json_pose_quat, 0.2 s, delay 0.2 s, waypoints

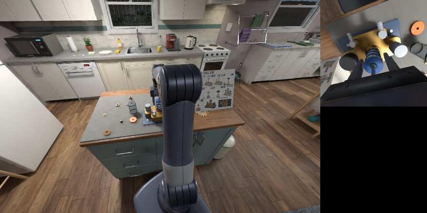R 488 -175 1033, 0 0 -100, 39 92 0, 59. Base. Camera 13 109 1499, 63 -39 -67, -52 -85 0
{"arm": {"position": [0.488, -0.175, 1.033], "rotation": [0.002, 0.201, 0.980, 0.001], "gripper": 0.059}, "base": [0.000, 0.000, 0.000]}

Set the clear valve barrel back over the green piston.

{"arm": {"position": [0.491, -0.169, 1.112], "rotation": [0.003, 0.197, 0.980, 0.000], "gripper": 0.072}}
